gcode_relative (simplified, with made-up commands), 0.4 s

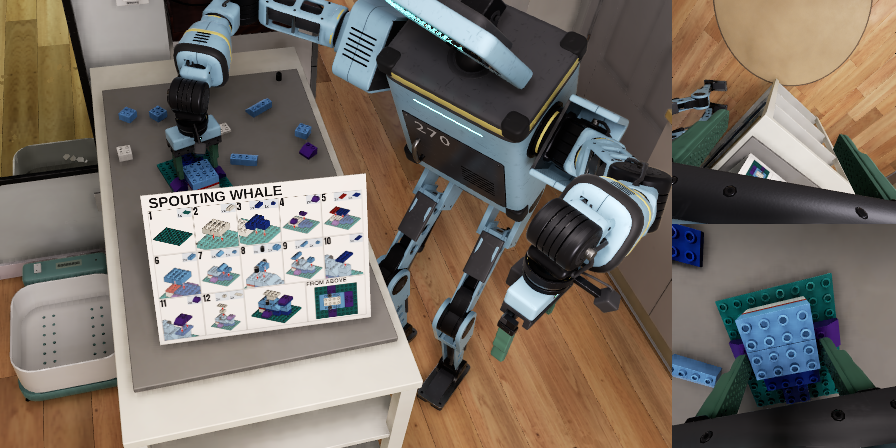R 456 -447 66, -1 -1 -100, 94 -34 -1, 72. L 583 395 381, 0 0 -100, 100 -10 0, 110. Base. Camera 1285 542 1296, -55 -39 -74, -63 77 6

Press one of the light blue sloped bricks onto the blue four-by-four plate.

T1 G91 G1 X-1.0 Y0.0 Z6.2 A0.1 B0.0 C-0.4 S72.2
